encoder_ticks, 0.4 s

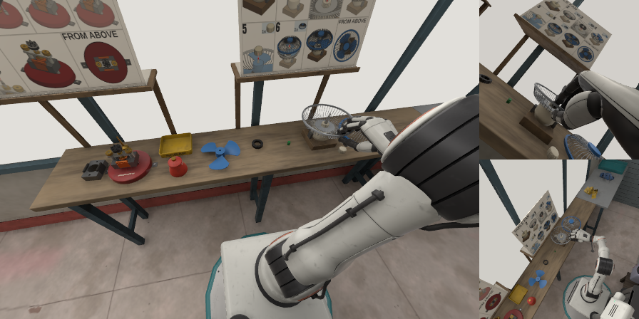R joints 75 10 123 57 98 -164, 441 -341 901, 71 11 -70, 68 16 71, 4, tips 22 55 176, 30 81 179, 6 79 178, -18 85 172, -39 79 154. Torso joints 307. Base. Camera 16 142 1369, 63 -10 -77, -16 -99 0
2897,2159,3445,2702,3166,178,4,22,55,176,30,81,179,6,79,178,-18,85,172,-39,79,154,307,0,0,2048

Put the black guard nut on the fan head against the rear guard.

2926,2128,3443,2664,3195,198,49,21,31,176,30,102,178,6,102,178,-18,105,172,-40,104,155,307,0,0,2048
